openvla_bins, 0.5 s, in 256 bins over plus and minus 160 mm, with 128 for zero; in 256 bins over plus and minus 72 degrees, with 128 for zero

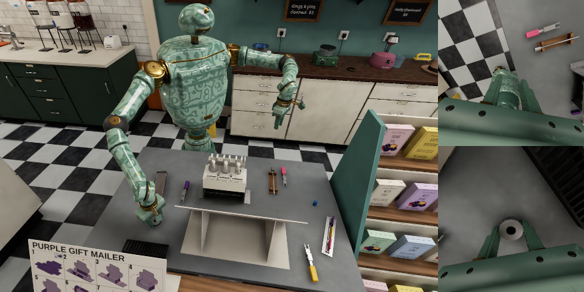R -275 322 909, 0 75 66, -61 53 -59, 42. L 305 -108 1075, -1 76 66, -62 51 -60, 34. Base. Camera 858, 1 -76 -66

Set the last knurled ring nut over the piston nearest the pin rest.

150 80 99 128 113 114 77 128 128 128 128 128 128 79 128 128 128
